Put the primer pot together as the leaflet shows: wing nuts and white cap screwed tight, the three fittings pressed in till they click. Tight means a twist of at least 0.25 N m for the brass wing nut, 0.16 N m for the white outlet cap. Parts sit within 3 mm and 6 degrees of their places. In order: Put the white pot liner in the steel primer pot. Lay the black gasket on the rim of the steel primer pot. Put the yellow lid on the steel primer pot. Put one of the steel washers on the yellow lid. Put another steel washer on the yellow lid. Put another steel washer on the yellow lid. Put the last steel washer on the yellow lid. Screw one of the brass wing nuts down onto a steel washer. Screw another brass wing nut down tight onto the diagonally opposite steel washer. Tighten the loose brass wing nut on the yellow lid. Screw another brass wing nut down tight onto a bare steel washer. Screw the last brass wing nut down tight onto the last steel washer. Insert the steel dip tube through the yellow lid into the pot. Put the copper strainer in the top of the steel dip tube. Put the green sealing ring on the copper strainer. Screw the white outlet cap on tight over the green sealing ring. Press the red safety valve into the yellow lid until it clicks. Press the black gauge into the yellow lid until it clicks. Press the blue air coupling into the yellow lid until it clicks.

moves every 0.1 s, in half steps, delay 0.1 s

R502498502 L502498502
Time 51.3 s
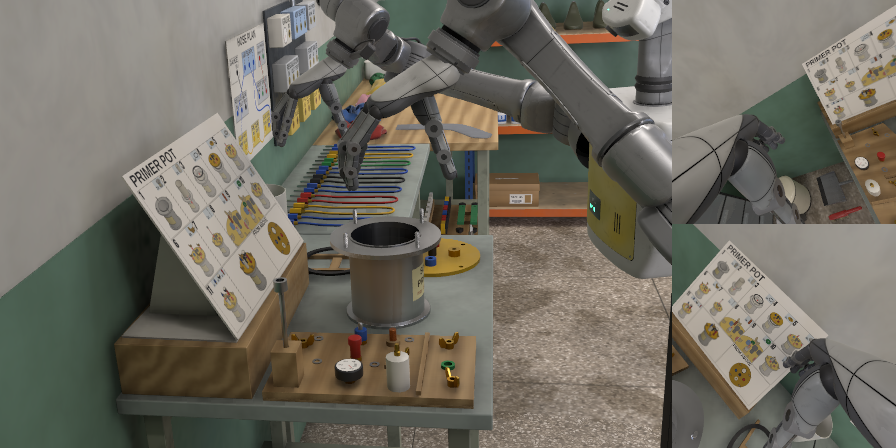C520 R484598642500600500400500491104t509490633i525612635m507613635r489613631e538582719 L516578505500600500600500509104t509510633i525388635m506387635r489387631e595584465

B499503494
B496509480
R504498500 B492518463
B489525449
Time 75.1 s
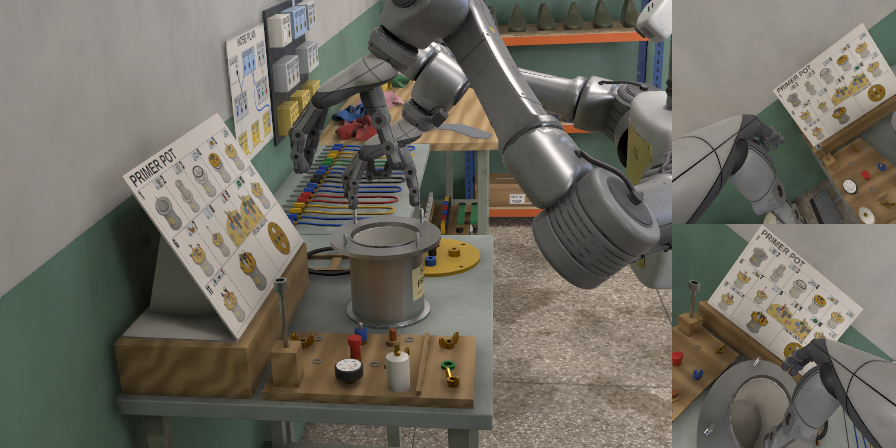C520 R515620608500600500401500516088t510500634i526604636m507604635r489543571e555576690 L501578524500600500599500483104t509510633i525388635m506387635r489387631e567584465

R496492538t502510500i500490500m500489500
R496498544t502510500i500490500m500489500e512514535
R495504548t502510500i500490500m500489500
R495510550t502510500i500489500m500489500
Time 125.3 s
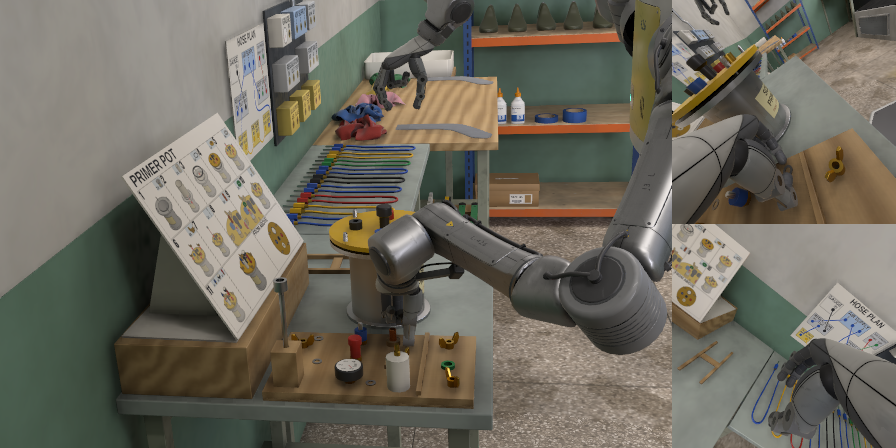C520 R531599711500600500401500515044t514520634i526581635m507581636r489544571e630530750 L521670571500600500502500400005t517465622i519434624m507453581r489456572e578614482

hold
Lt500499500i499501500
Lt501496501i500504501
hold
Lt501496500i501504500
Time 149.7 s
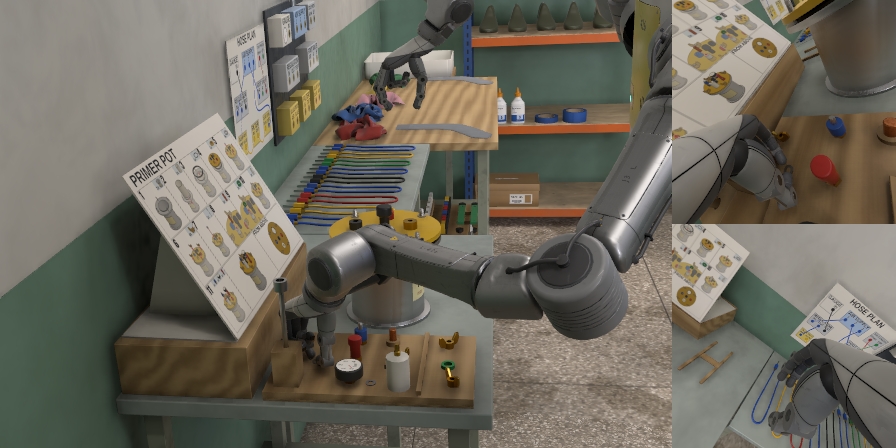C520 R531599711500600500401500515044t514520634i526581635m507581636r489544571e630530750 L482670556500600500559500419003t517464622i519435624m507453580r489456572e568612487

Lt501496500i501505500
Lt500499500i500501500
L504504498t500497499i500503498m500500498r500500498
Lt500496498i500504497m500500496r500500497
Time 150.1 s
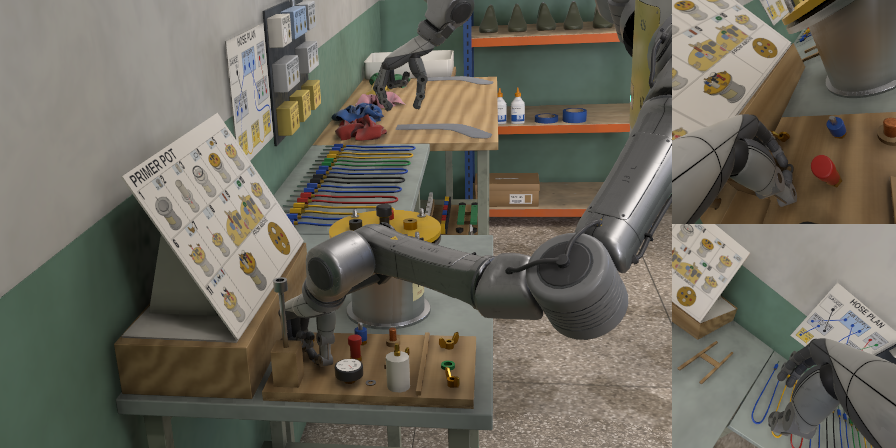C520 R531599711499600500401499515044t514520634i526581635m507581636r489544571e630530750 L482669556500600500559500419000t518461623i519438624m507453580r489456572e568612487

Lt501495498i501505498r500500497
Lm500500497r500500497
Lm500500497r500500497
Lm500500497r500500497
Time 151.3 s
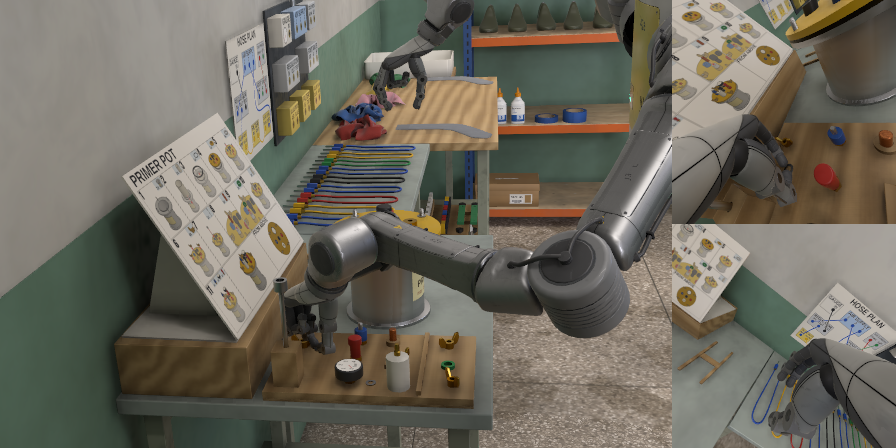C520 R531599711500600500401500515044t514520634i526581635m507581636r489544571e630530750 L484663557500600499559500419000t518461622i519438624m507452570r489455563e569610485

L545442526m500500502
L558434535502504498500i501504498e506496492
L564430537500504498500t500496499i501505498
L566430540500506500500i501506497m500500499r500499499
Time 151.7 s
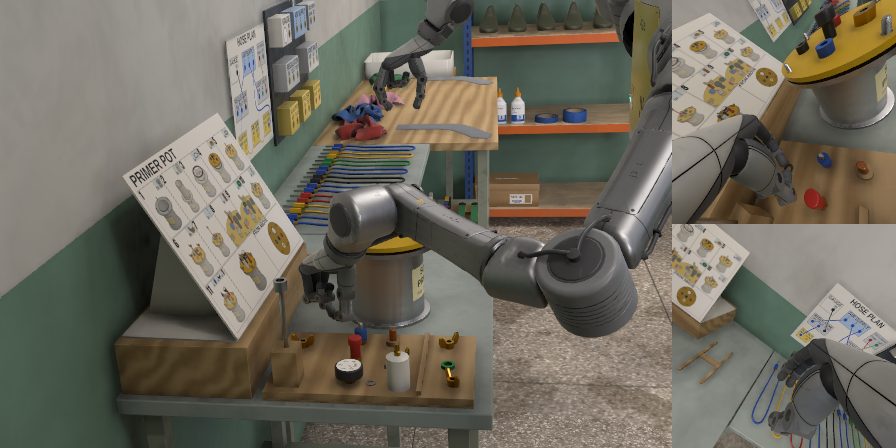C520 R531599711500600500401500515044t514520634i526581635m507581636r489544571e630530750 L493652563500600500557500418000t518461622i519438624m507452573r489456565e570608482

L562432539500508498500t501495498m500500498r500499498
L556436537500510498500
L548442533500510498500t501494498m500500498
L540450530500512498500r500500499
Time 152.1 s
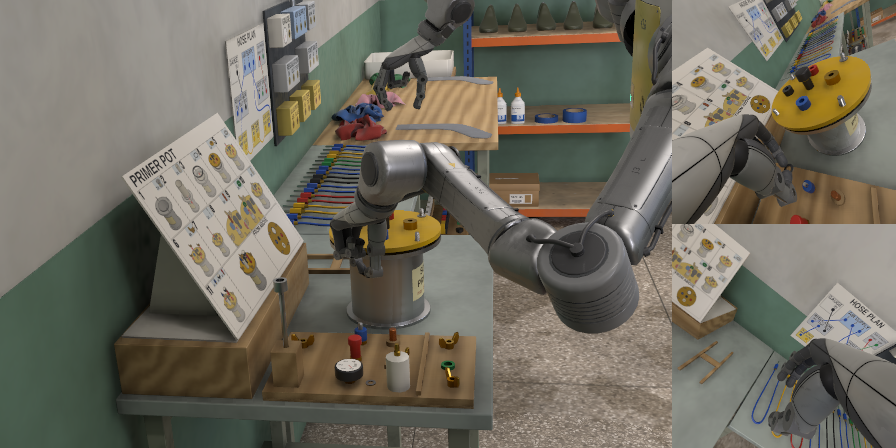C520 R531599711500600500401500515044t514520634i526581635m507581636r489544571e630530750 L505637571499600499553500415000t518461622i519438624m507452571r489455563e569606481

L533456526500516498500
L527460521500518498500
L525460521502518498500
L523462523502520498500
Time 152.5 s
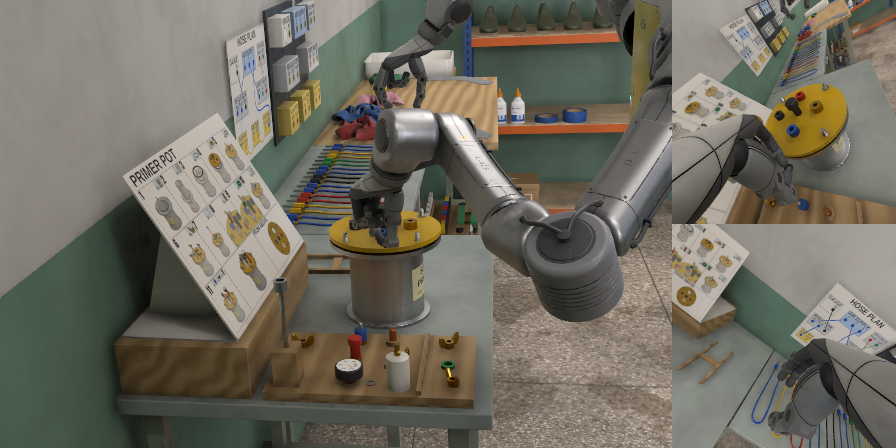C520 R531599711500600500401500515044t514520634i526581635m507581636r489544571e630530750 L513628577500600499544499410000t518461622i519438624m507452570r489455562e565602481

L523468523500522500500t501495498
L523474523500522500500
L525482525500520500500t501496499i501504498m500500501r500500501
L527488525500518498500m500500502r500500502
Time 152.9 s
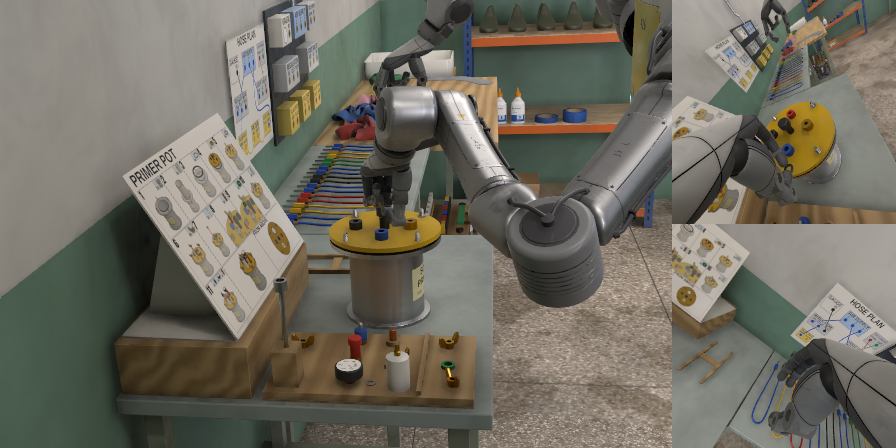C520 R531599711500600500401500515044t514520634i526581635m507581636r489544571e630530750 L517621582500600499529500404000t518461622i519438624m507452570r489455562e560598483

L527496523500516498500
L527502523502516500500m500500502r500501502
L525512521502514500500
L521518519500512500500
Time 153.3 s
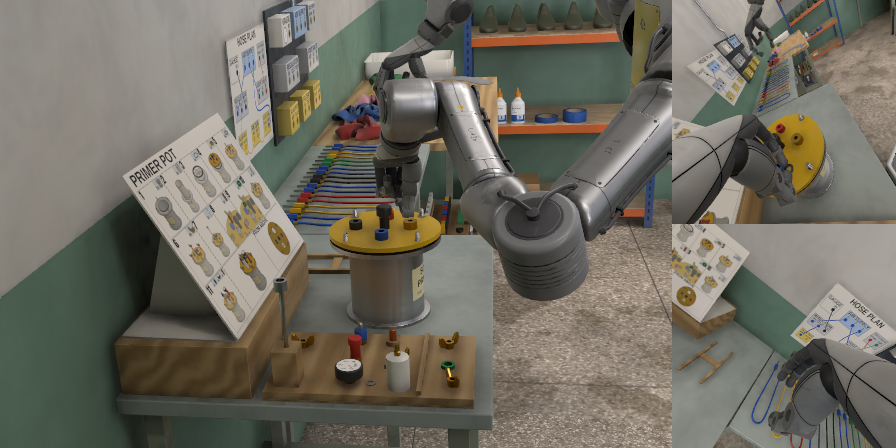C520 R531599711500600500401500515044t514520634i526581635m507581636r489544571e630530750 L523620588500600499517499401000t518461623i519438624m507452572r489455564e557598487

L513520511500508500500
L508520504
L504514500
hold
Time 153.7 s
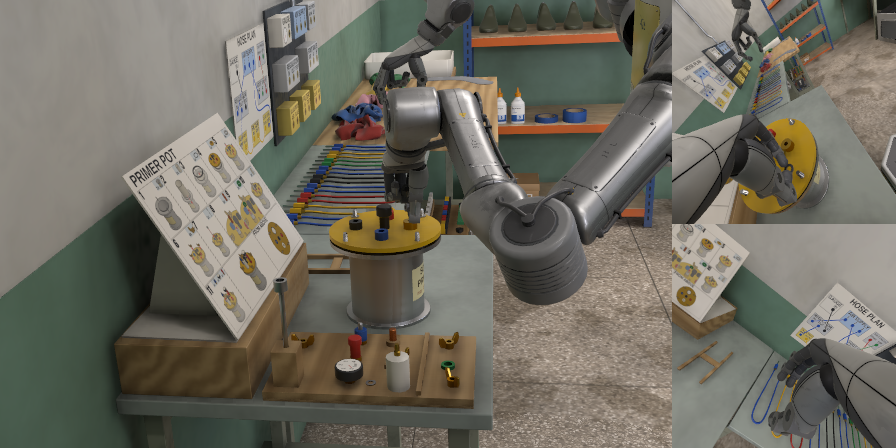C520 R531599711500600500401500515044t514520634i526581635m507581636r489544571e630530750 L525624591500600499511499401000t518461623i519438624m507452573r489456565e557600489

hold
hold
L504502498500502500500
L506506498
L506508498
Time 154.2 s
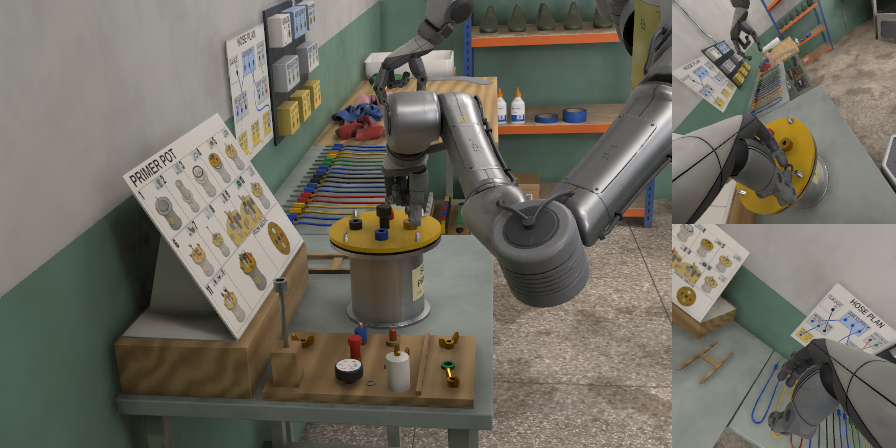C520 R531599711500600500401500515044t514520634i526581635m507581636r489544571e630530750 L526625591500600499510500401000t518461623i519438624m507452573r489456565e558601489

L504510498502500500500
L502510498
L502508498
L502508498
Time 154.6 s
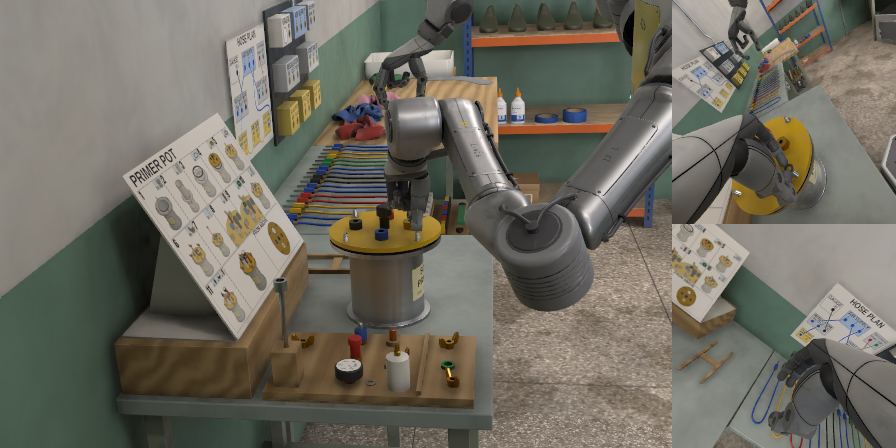C520 R531599711500600500401500515044t514520634i526581635m507581636r489544571e630530750 L526628591500600500510500401000t518461623i519438624m507452573r489456565e559602488

L502508498
L502510498
L502512498
L502512498
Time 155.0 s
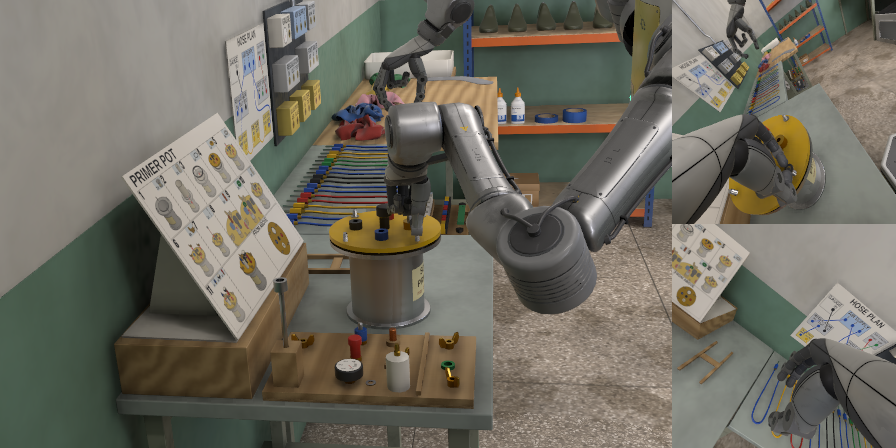C520 R531599711500600500401500515044t514520634i526581635m507581636r489544571e630530750 L526630591500600500510500401000t518461623i519438624m507452573r489456565e560603488

L502510498
L502506498
hold
hold
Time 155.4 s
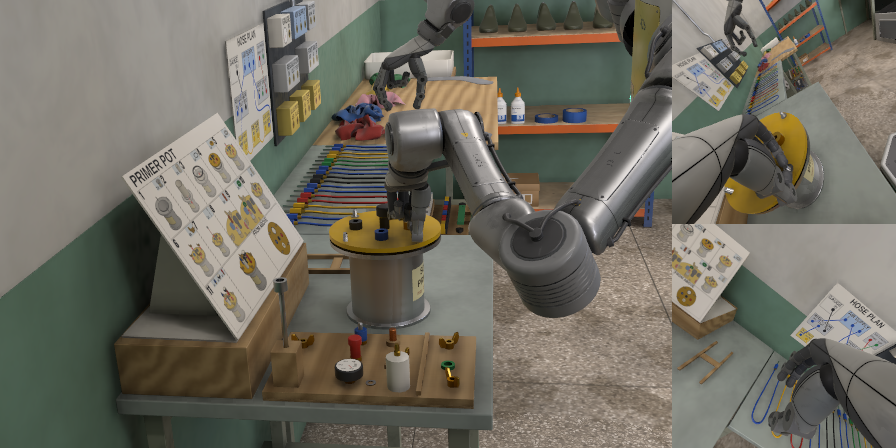C520 R531599711500600500401500515044t514520634i526581635m507581636r489544571e630530750 L526632591500600500510500401000t518461623i519438624m507452573r489456565e561604488

hold
Lt500498499i500502499
Lt500499500i500501500
Lt500501500i500499500
hold
Lt500502500i500498500
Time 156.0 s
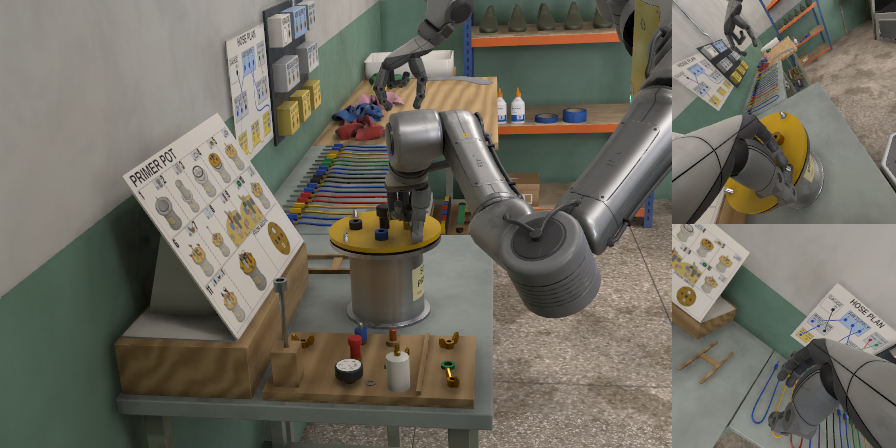C520 R531599711500600500401500515044t514520634i526581635m507581636r489544571e630530750 L526632591500600500510500401000t518461623i519438624m507452573r489456565e561604488

Lt499504500i499496500m500500502r500500502
Lt499505500i499495500m500501505r500501504
Lm499501506r500501505
Lt500502500
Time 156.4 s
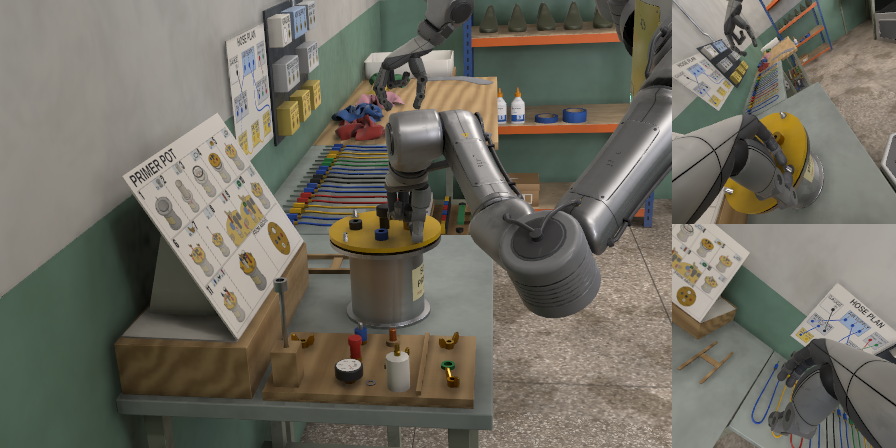C520 R531599711500600500401500515044t514520634i526581635m507581636r489544571e630530750 L526632591500600500510500401005t517465623i518434624m507453575r489456567e561604488

Lr500500502
L502492498m500499502r500500501
L502478498r500500501
L500466496t500498499i500502499
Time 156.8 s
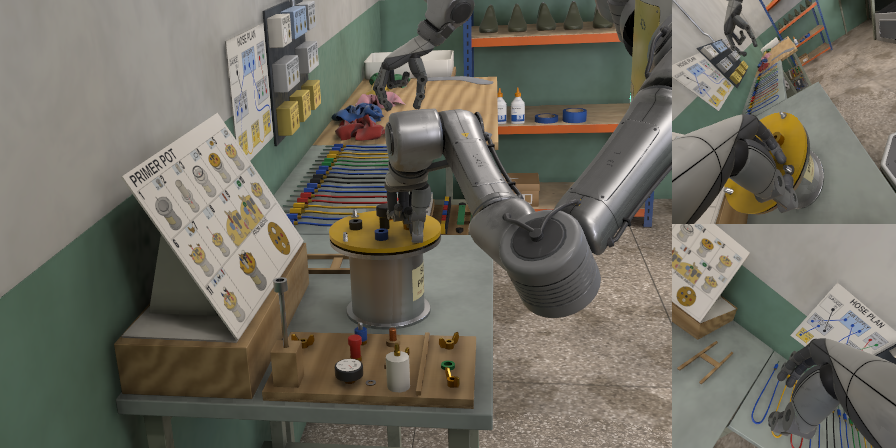C520 R531599711500600500401500515044t514520634i526581635m507581636r489544571e630530750 L526632591500600500510500401008t517467623i518432624m507453579r489457570e560604488

L498462492500502500500
L497468486500506500500
L493478480500508500500t500499500i500501500
L490486471500508500500e499484488
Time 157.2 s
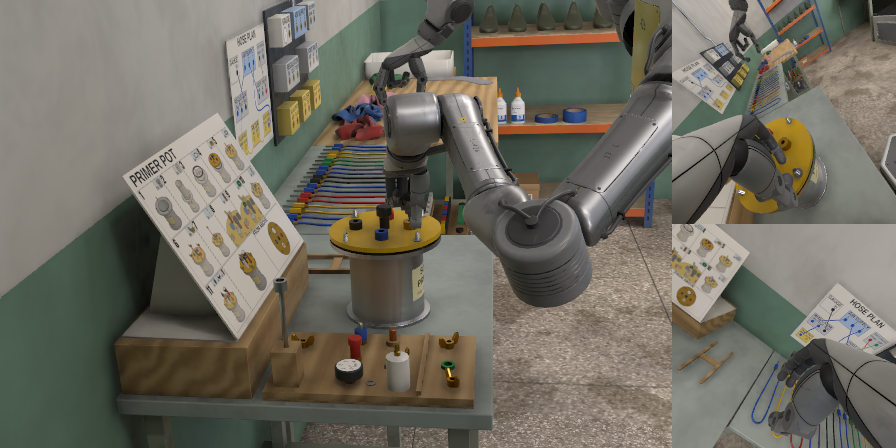C520 R531599711500600500401500515044t514520634i526581635m507581636r489544571e630530750 L526625590500600500508500400006t517465622i518433624m507453580r489457571e558600487

L486492463500510500500e503484484
L484498461500512498500
L484502459500512498500
L484510459500512500500
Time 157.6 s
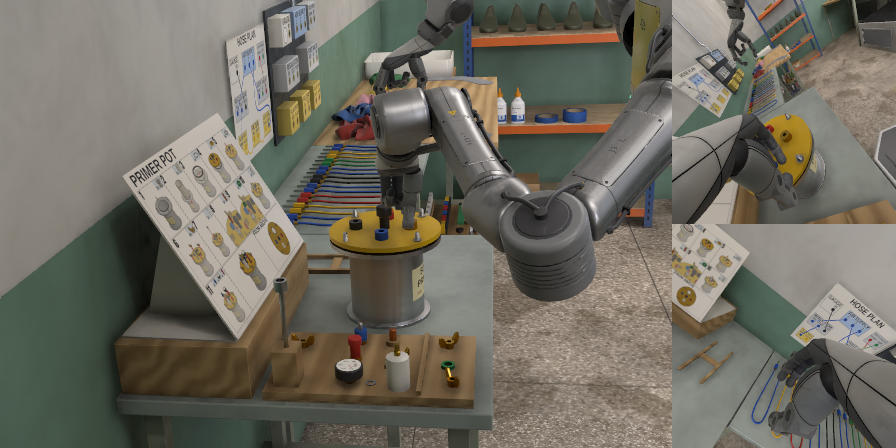C520 R531599711499600500401499515044t514520634i526581635m507581636r489544571e630530750 L523623583500600500501500400006t517465622i518433624m507453580r489457571e559596483

L482516455500512500500
L482522455500512500500
L481528453498510500500
L479538449498510500500
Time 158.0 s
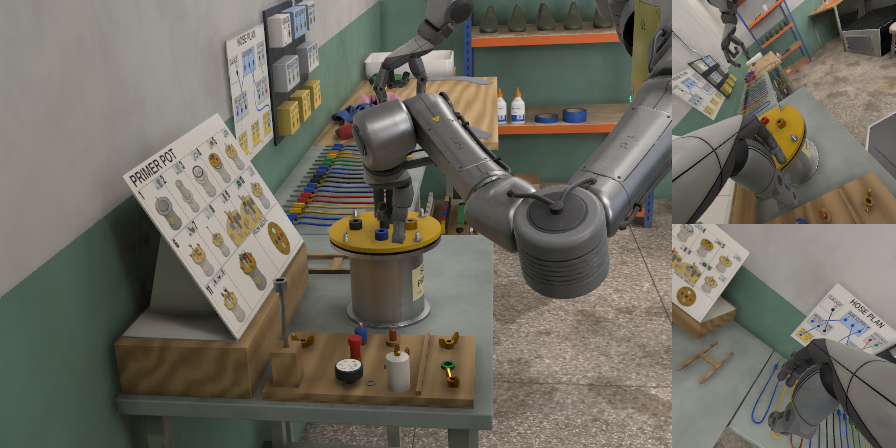C520 R531599711499600500401499515044t514520634i526581635m507581636r489544571e630530750 L519627574500600500491501400006t517465622i518433624m507453580r489457571e562593478

L477548443500512500500
L473556436500512500500
L472564428500510500500
L472568424498508500500
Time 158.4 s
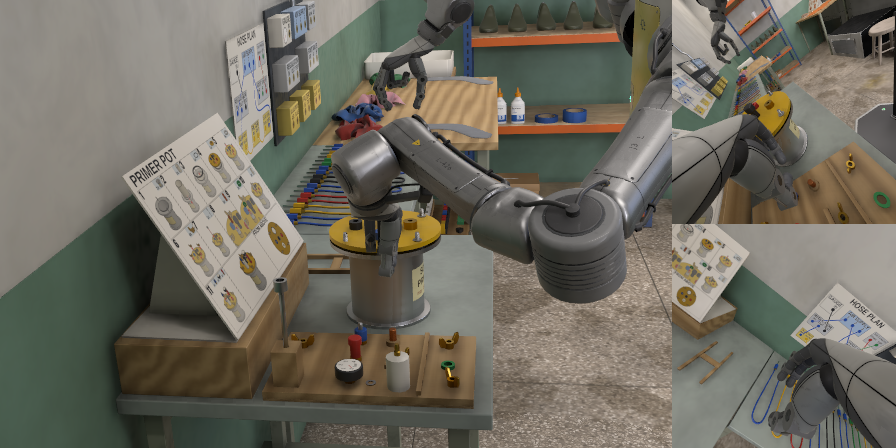C520 R531599711499600500401499515044t514520634i526581635m507581636r489544571e630530750 L513637562501600500483500401006t517465622i518433624m507453580r489457571e566594475

L470568422498508502500
L472564428498506502500
L477556439500504502500
L484548453
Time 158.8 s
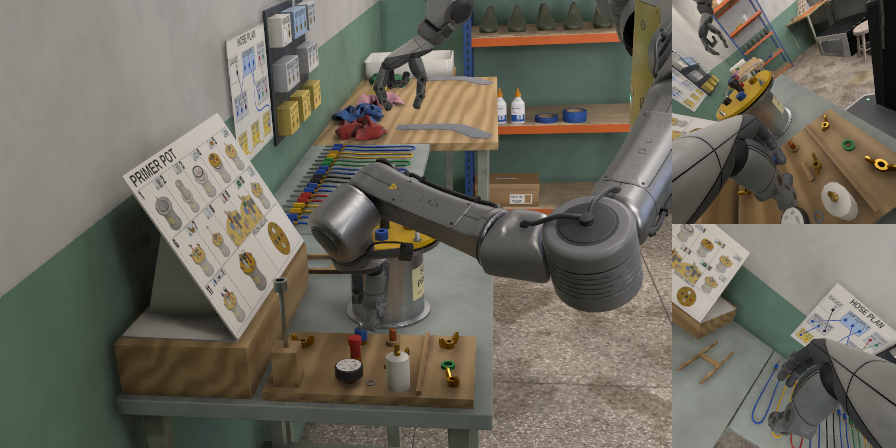C520 R531599711499600500401499515044t514520634i526581635m507581636r489544571e630530750 L507652546500600500477500403005t517465622i518433624m507453580r489457571e569596473

L488542463498502500500
L493536476
L497530486
L498520492
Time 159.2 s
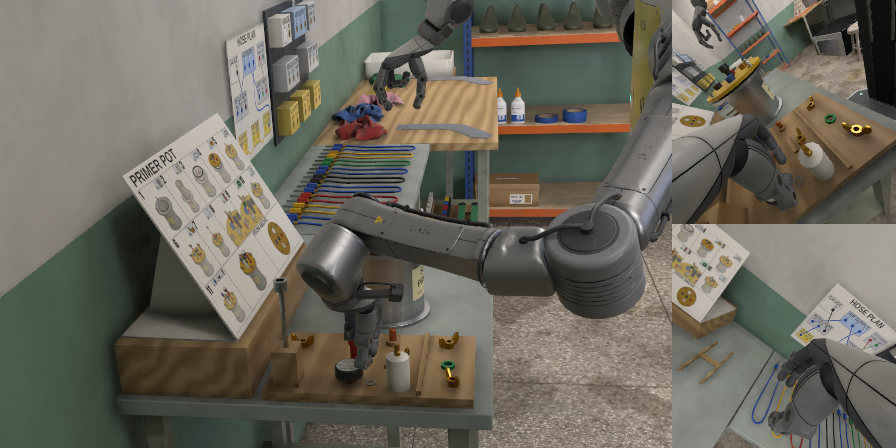C520 R531599711499600500401499515044t514520634i526581635m507581636r489544571e630530750 L504662538501600500476500403005t517465622i518433624m507453580r489457571e570598474

L500508496
hold
hold
L502498500
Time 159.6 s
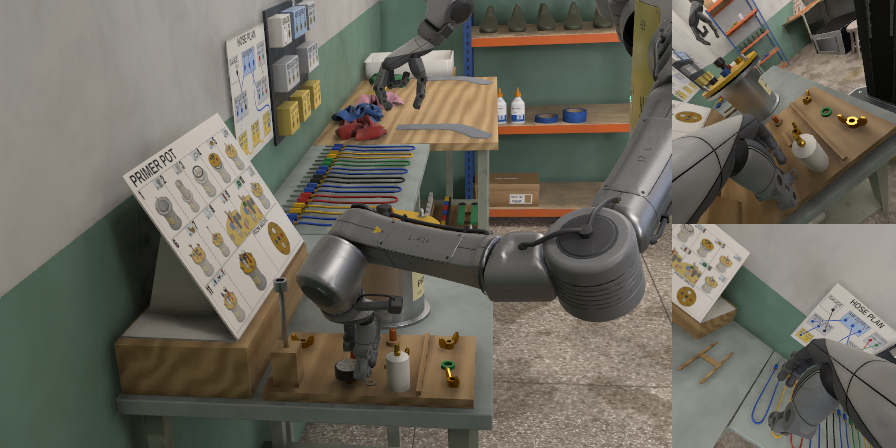C520 R531599711500600500401500515044t514520634i526581635m507581636r489544571e630530750 L503664537501600500476500403005t517465622i518433624m507453580r489457571e570599475

hold
L502498502
L502498504
hold
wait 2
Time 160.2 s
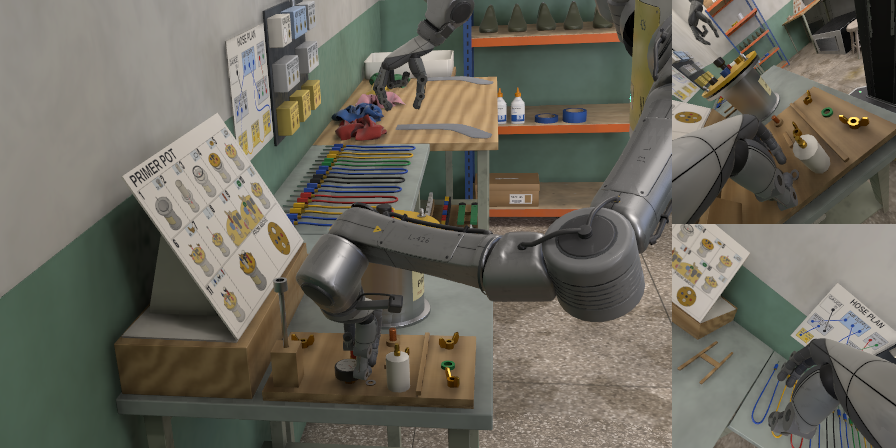C520 R531599711500600500401500515044t514520634i526581635m507581636r489544571e630530750 L503665538501600500476500403005t517465622i518433624m507453580r489457571e570600475

L502512498500500502500
L502526496
L502528498
L502520498
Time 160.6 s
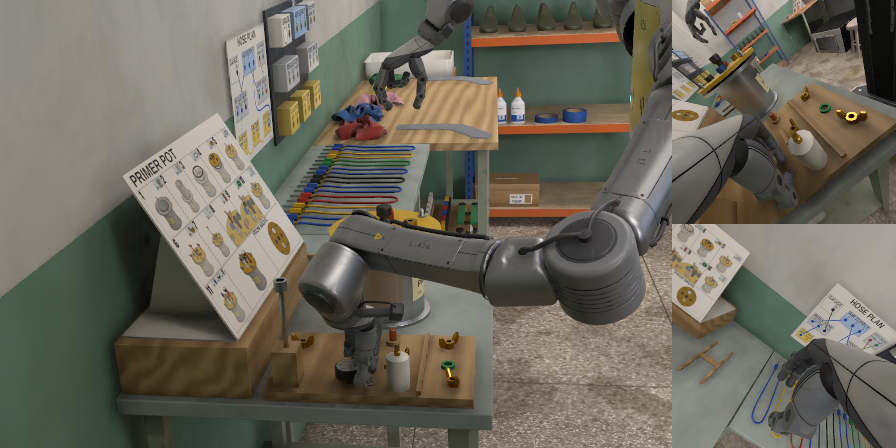C520 R531599711500600500401500515044t514520634i526581635m507581636r489544571e630530750 L503668537500600500476500403005t517465622i518433624m507453580r489457571e570601476

L502510498
Lm500500501
hold
Lt500499500i500502500
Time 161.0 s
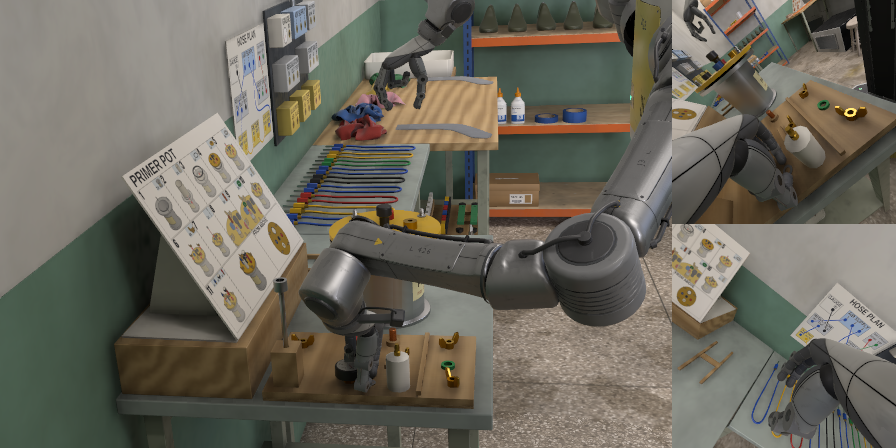C520 R531599711499600500401499515044t514520634i526581635m507581636r489544571e630530750 L503670537499600500476500403005t517465622i518434624m507453579r489457571e570602477

Lt501496500i501505500
hold
Lt501496500i501505500
Lt501496500i500505500
Lt500498499i500502499m500500501
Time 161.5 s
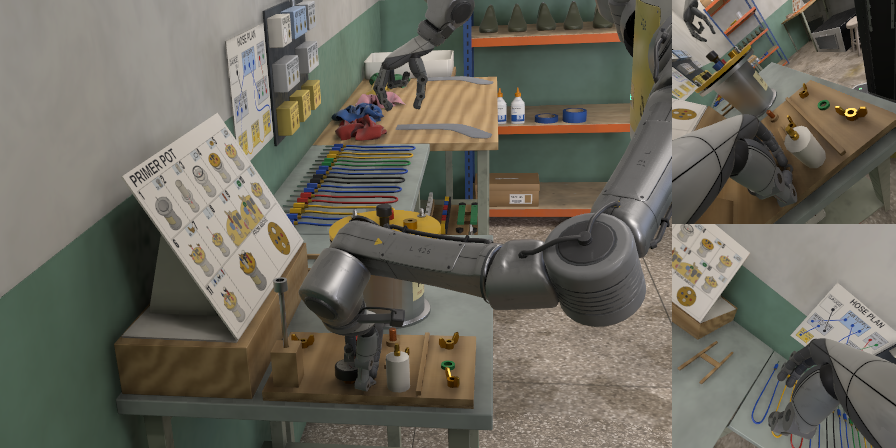C520 R531599711499600500401499515044t514520634i526581635m507581636r489544571e630530750 L503670538499600500476500403000t518462622i519437624m507453579r489457571e570602477

Lt500495498i500505497m500500498r500500497
Lm500500497
Lt501494498m500500497r500500497
Lt500494498i501506498m500500497r500500497
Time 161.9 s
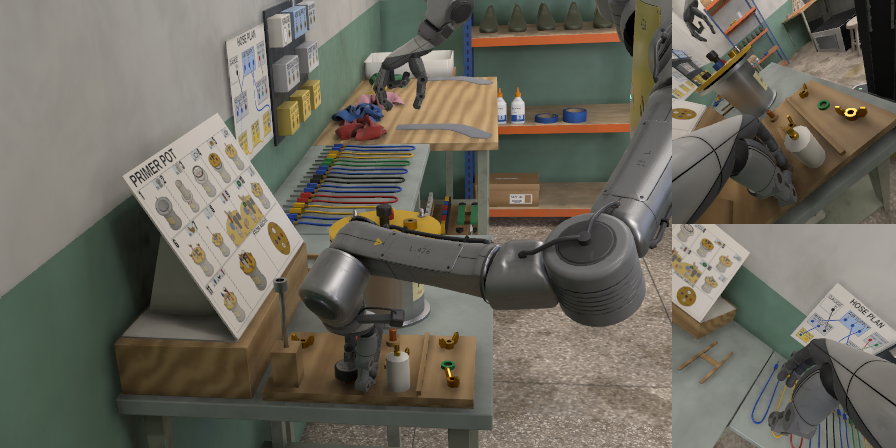C520 R531599711499600500401500515044t514520634i526581635m507581636r489544571e630530750 L503670537500600500476500403000t518462622i519437624m507453577r489457568e570602477

hold
Lt500494498m500500497r500500497
hold
L502502498t500494498m500500497r500499497
L502488498
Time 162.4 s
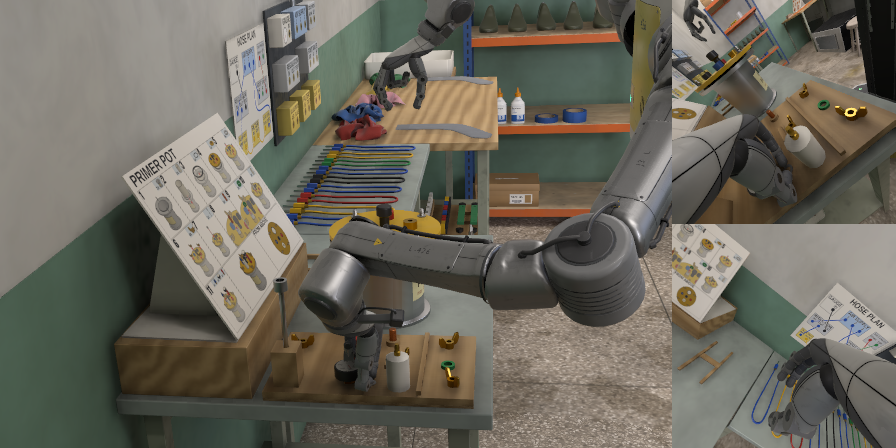C520 R531599711499600500401499515044t514520634i526581635m507581636r489544571e630530750 L503670537500600500476500403000t518462622i519438624m507453573r489457565e570602477

L502474498t500494498m500500497r500499498
L506460500t500495499i501505498m500499498r500498499
L512454505t500496499i501503498m500499500r500499500
L515448513t500496499m500500502r500500502
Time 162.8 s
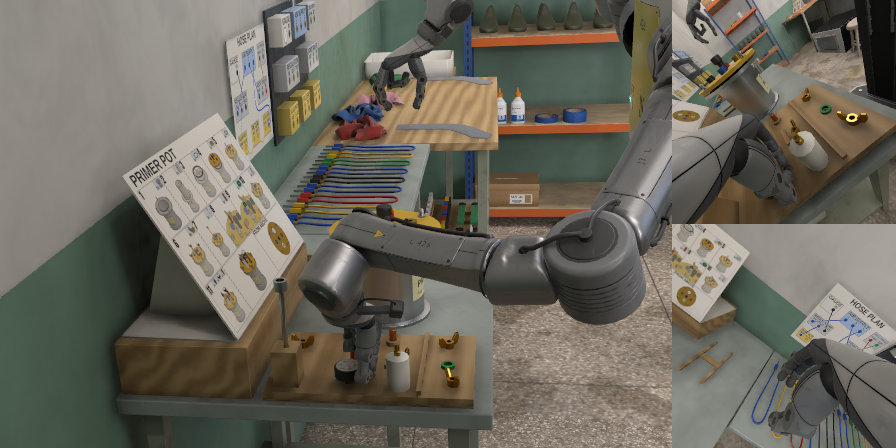C520 R531599711500600500401500515044t514520634i526581635m507581636r489544571e630530750 L503665537500600499476499403000t518462622i519438624m507452570r489455562e570600475

L519446517m500501503
L521450519
L519456519
L515458523
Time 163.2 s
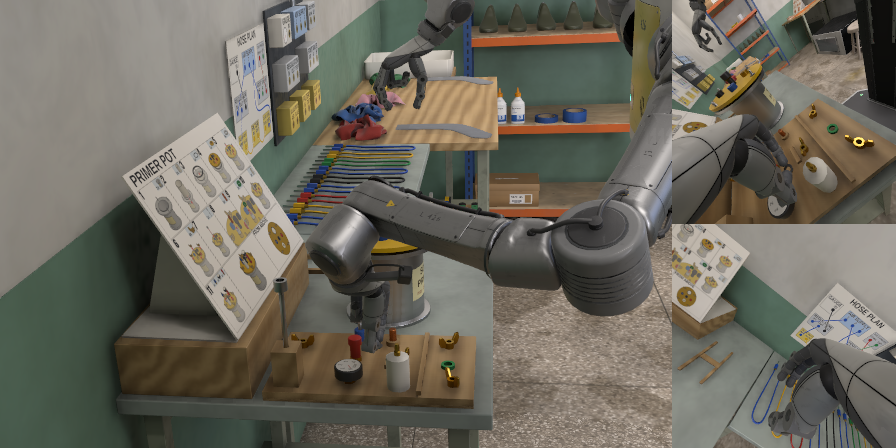C520 R531599711499600500401500515044t514520634i526581635m507581636r489544571e630530750 L507654541499600499476499403000t518461623i519437624m507453573r489455564e571596472

L508460528
L504458536
L500454542
L495452550
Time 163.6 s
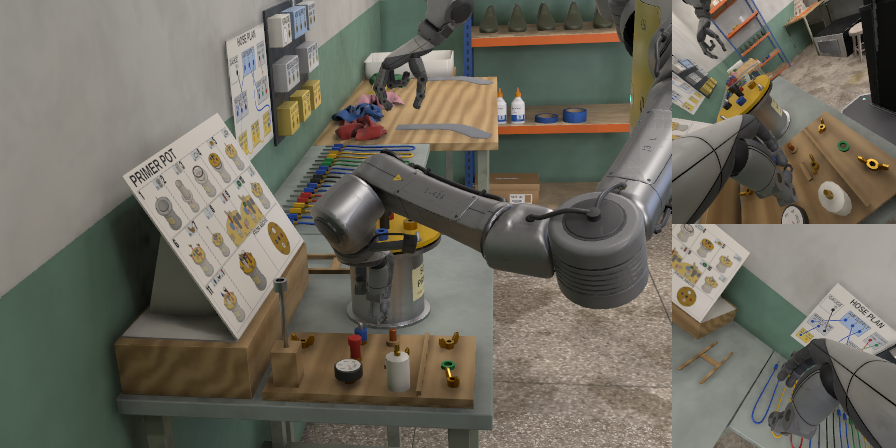C520 R531599711500600500401500515044t514520634i526581635m507581636r489544571e630530750 L509646547499600499476499403000t518461623i519437624m507453573r489455564e569593472

L491448560502500500500
L484444567
L482440577
L480444579
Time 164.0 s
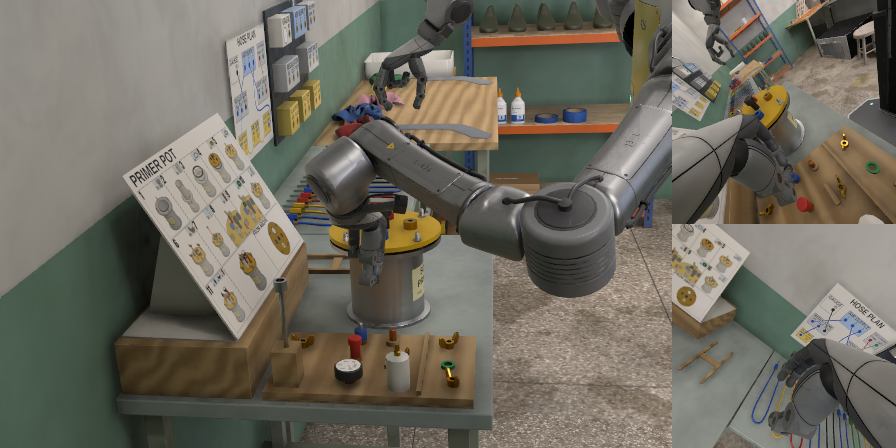C520 R531599711500600500401500515044t514520634i526581635m507581636r489544571e630530750 L506635560500600500476500403000t518461623i519437624m507453573r489455564e561592478

L480448579
L480456573
L482468565
L485478557
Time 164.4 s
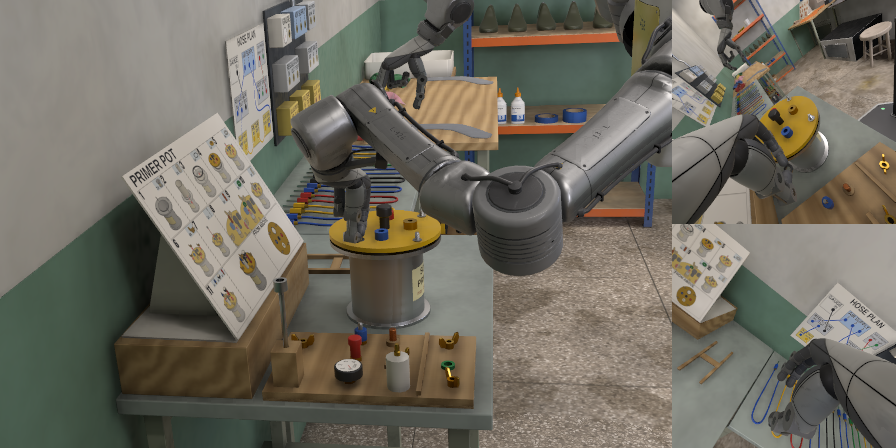C520 R531599711500600500401500515044t514520634i526581635m507581636r489544571e630530750 L501624577500600500476500403000t518461623i519437624m507453573r489455564e550590490

L485484551
L487492547
L488498545
L490504540
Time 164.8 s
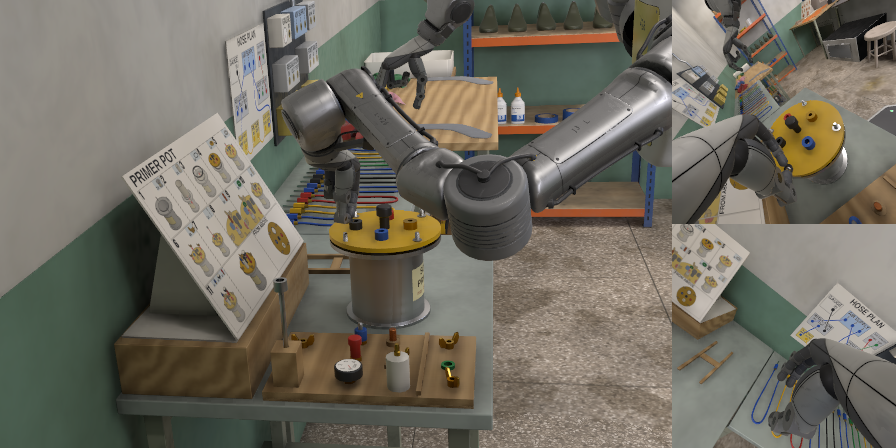C520 R531599711500600500401500515044t514520634i526581635m507581636r489544571e630530750 L498621588500600500476500403000t518461623i519437624m507453573r489455564e543589500

L492512530
L495516518
L499518510
L502512502
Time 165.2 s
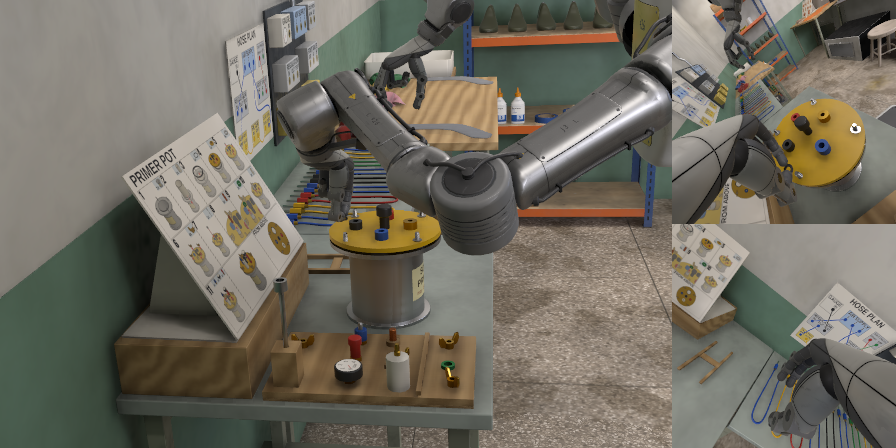C520 R531599711500600500401500515044t514520634i526581635m507581636r489544571e630530750 L495623596500600500476500403000t518461623i519437624m507453573r489455564e541590506

hold
hold
L502498498
hold
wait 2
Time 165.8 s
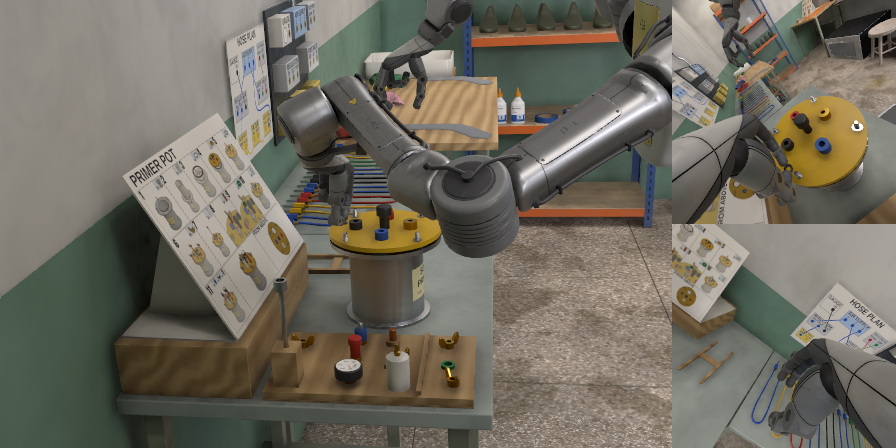C520 R531599711500600500401500515044t514520634i526581635m507581636r489544571e630530750 L495625596500600500476500403000t518461623i519437624m507453573r489455564e541591507

L502498496
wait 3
L504504498
L504508496
L504510496
L504510498
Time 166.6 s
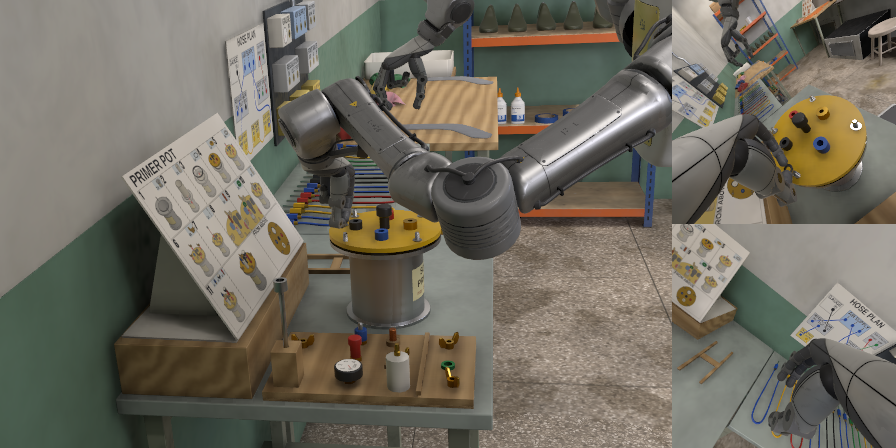C520 R531599711500600500401500515044t514520634i526581635m507581636r489544571e630530750 L496626596500600500476500403000t518461623i519437624m507453573r489455564e541591507

L502510498
L502508498
L502508496
L502508496
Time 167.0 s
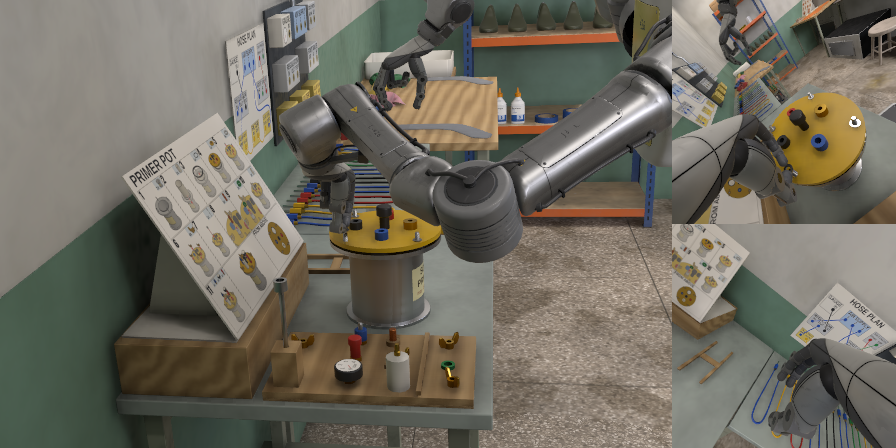C520 R531599711500600500401500515044t514520634i526581635m507581636r489544571e630530750 L496628596500600500476500403000t518461623i519437624m507453573r489455564e542593507

L502510498
L502510498
L502512498
L502512498500500500500
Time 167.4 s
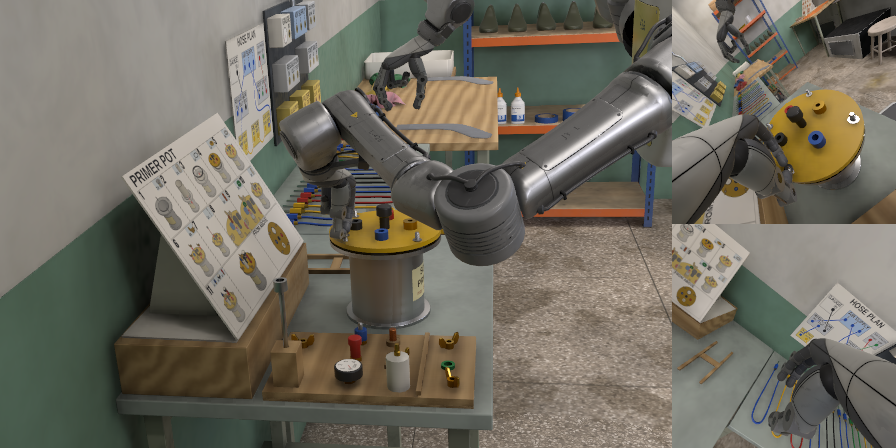C520 R531599711500600500401500515044t514520634i526581635m507581636r489544571e630530750 L496631596500600500476500403000t518461623i519437624m507453573r489455564e542594507

hold
hold
hold
Lt500498499i500502500
Lt500499500i500501500
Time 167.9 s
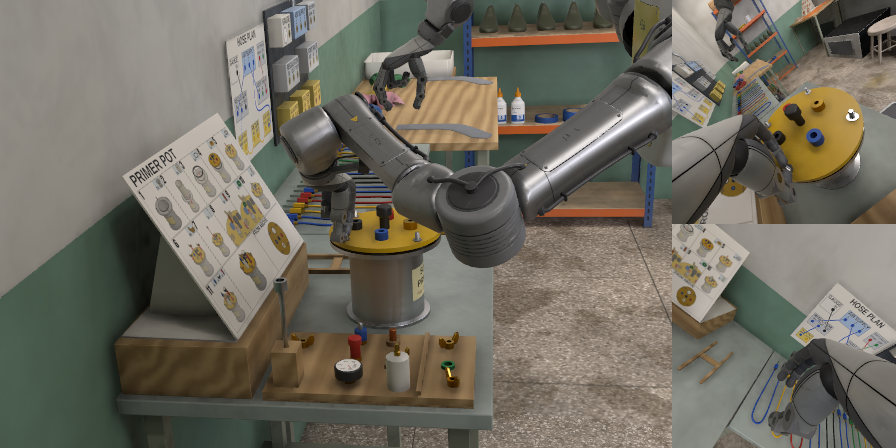C520 R531599711500600500401500515044t514520634i526581635m507581636r489544571e630530750 L496632596500600500476500403000t518461623i519437624m507453573r489455564e543594507

Lt500501500i500499500
hold
Lt500502500i500498500
Lt499504500i499496500m500500503r500501503
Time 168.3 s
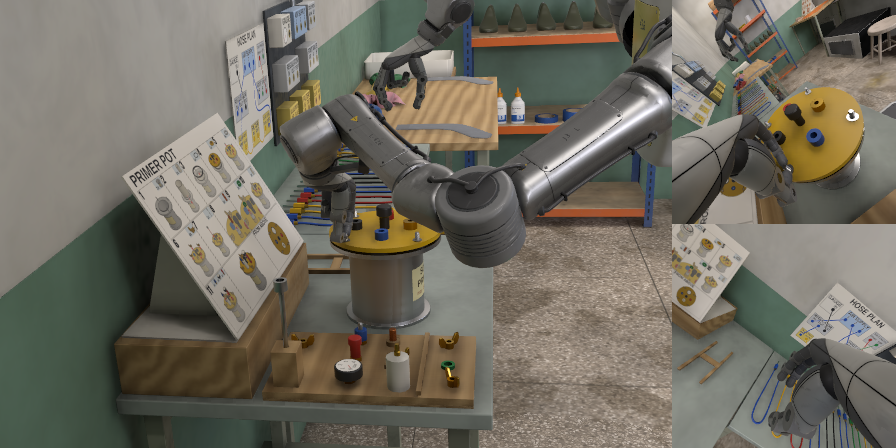C520 R531599711500600500401500515044t514520634i526581635m507581636r489544571e630530750 L496632596500600500476500403001t518462623i519437624m507453573r489455564e543594507

Lt499504500i499496500m500500505r500501505
Lm500500505r500501505
Lr500501504
Lm500500502
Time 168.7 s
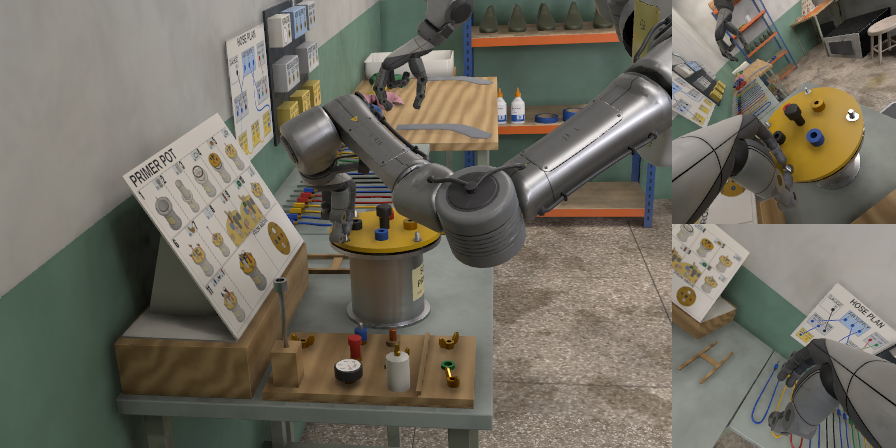C520 R531599711500600500401500515044t514520634i526581635m507581636r489544571e630530750 L496632596500600500476500403007t517466623i518432624m507453577r489456569e543594507

L502490498m500500502
L502476498
L502464498
L502460496
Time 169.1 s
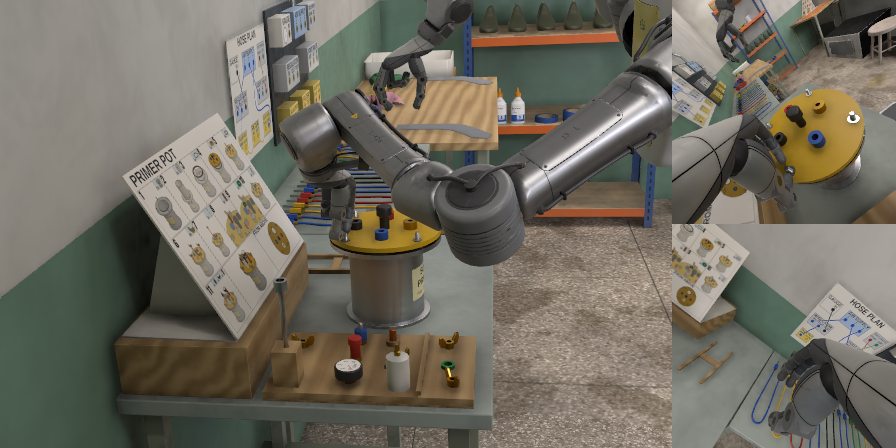C520 R531599711500600500401500515044t514520634i526581635m507581636r489544571e630530750 L496630596500600500476500403007t517466623i518432624m507453580r489457571e542593507

L502468496
L502484498
hold
hold
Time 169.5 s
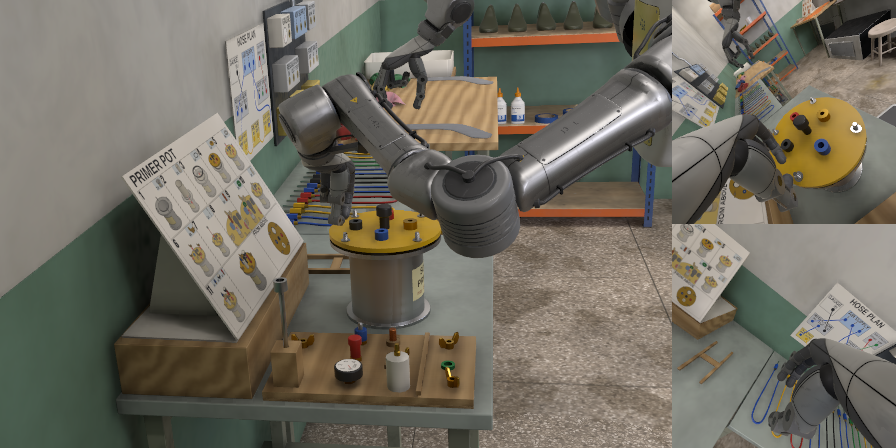C520 R531599711499600500401499515044t514520634i526581635m507581636r489544571e630530750 L496624596500600500476500403007t517466623i518432624m507453580r489457571e541591506

hold
Lt500501500i500498501
Lt498508506i498489508
Lt495523512i497473512
Lt493537510i498466509
